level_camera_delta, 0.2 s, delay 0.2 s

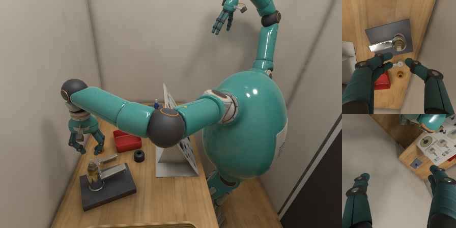R 279 168 1091, -15 98 13, -64 0 -77, 126, tips 0 -75 146, 12 74 147, -12 74 147. L -268 497 505, -1 100 1, -98 -1 -17, 26, tips 0 22 145, 12 -21 147, -12 -21 147. Base. Camera 703, 3 55 84, 100 -5 0

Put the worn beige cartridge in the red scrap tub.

R500499500500500500500 L505500482499505500501t500501500i500499500m500499500 B500500500
